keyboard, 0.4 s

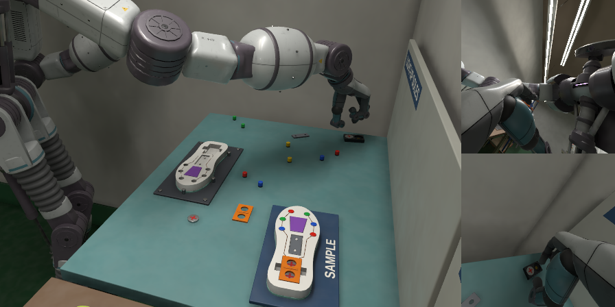R 355 470 1043, 5 100 -1, 88 -4 48, 18, tips 24 31 135, 25 85 135, 9 55 92. L -437 180 1164, -78 0 -63, -52 57 64, 119, tips 21 13 152, 30 -130 154, 6 -130 154. Base. Camera 525, 1 48 88, 100 -1 0

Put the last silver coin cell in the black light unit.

R> a63 r9 s56 i1 e9 z2 thumb 0 0 -2
